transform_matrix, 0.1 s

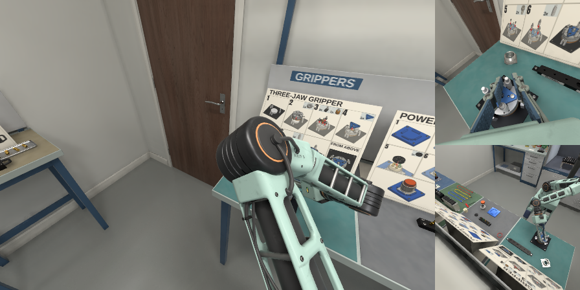R 550 167 96, 55 59 -59, 74 -67 2, 26. Base. Camera -4 180 606, 70 41 -59, 51 -86 0
matrix: 0.384 0.740 0.552 0.550 0.447 -0.672 0.590 0.167 0.808 0.020 -0.589 0.096; gripper: 0.026
base: 0.000 0.000 0.000

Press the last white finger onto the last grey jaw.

matrix: 0.384 0.740 0.553 0.538 0.447 -0.673 0.590 0.154 0.808 0.021 -0.588 0.115
